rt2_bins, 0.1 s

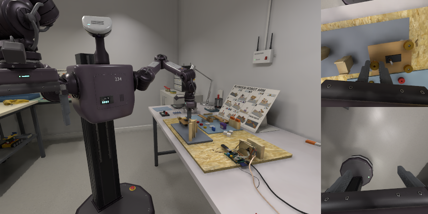R 425 -323 298, 0 0 -100, 0 -100 0, 110. L 236 473 85, 0 0 -100, -73 69 0, 21. Base. Camera 847 -339 410, -72 66 -23, 68 73 -3

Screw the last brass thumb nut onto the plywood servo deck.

0 128 128 128 128 128 128 0 128 128 127 128 128 128 255 128 128 128
